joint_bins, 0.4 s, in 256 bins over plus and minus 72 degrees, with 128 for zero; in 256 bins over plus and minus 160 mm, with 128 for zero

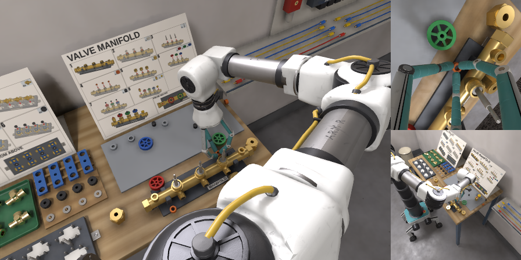R joints 65 67 -87 92 -102 84 17, 405 -406 33, -21 -12 -97, -96 -16 23, 10, tips 0 -11 199, 10 6 199, -10 7 199. Torso joints 510. Base. Camera 10 -193 769, 55 -20 -81, -38 -92 -3

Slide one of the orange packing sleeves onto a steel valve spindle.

138 134 132 147 125 141 101 0 128 127 128 129 129 128 126 128 129 128 128 128 128
